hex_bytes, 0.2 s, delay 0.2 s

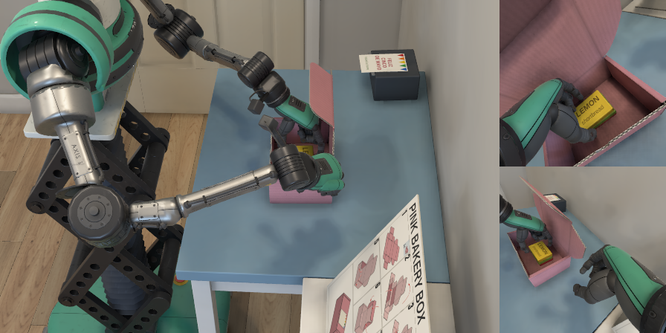R 67 1076 1123, -21 90 37, 87 0 50, 12, tips 15 28 124, 15 66 125, 7 43 74, -10 40 66, -21 39 60. L 62 1175 1333, -2 100 -7, -98 -1 19, 43, tips 15 -7 125, 15 -86 126, 7 -43 73, -10 -41 63, -22 -40 57. Base. Camera 2080, -3 67 74, 100 5 0

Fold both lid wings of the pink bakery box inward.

800800800800800800DFF8008008008008008008008008008008008008008008008058176E48008008008F780080080080080080080080080080080080080B80380F800800800
